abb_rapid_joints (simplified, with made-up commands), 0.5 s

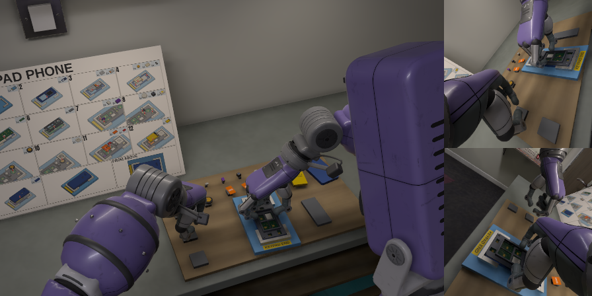R joints 133 34 -87 108 102 -58 -6, 477 34 24, -3 0 -100, 18 98 0, 20, tips 16 23 106, 17 71 108, 6 45 62, -10 43 56. L joints 143 70 -93 121 95 -60 9, 493 188 44, 0 0 -100, -72 69 0, 3, tips 17 -33 106, 19 -60 108, 7 -44 74, -10 -40 66. Torso joints 238. Base. Camera -103 397 761, 71 -32 -63, -41 -91 0
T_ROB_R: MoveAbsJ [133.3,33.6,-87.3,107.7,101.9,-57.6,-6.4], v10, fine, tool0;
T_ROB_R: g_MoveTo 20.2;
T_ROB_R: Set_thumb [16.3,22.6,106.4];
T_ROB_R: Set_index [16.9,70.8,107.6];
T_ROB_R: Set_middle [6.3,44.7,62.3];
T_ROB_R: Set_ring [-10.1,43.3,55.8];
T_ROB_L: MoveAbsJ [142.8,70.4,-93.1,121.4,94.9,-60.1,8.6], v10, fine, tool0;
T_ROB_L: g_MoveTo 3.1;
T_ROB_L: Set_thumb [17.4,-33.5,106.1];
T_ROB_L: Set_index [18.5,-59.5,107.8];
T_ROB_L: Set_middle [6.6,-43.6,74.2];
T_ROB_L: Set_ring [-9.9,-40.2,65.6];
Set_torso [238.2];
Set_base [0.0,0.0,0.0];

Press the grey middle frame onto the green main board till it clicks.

T_ROB_R: MoveAbsJ [132.3,33.7,-87.8,107.8,100.8,-56.8,-6.4], v10, fine, tool0;
T_ROB_R: g_MoveTo 5.0;
T_ROB_R: Set_thumb [16.3,28.4,104.4];
T_ROB_R: Set_index [17.8,64.7,105.4];
T_ROB_R: Set_ring [-10.0,43.4,55.8];
T_ROB_L: MoveAbsJ [142.8,70.4,-93.1,121.2,95.0,-60.1,8.4], v10, fine, tool0;
T_ROB_L: g_MoveTo 2.9;
T_ROB_L: Set_thumb [17.3,-33.3,106.1];
T_ROB_L: Set_index [18.5,-59.5,107.7];
T_ROB_L: Set_middle [6.6,-43.7,74.4];
T_ROB_L: Set_ring [-9.9,-40.2,65.7];
Set_base [-0.1,-0.1,0.0];
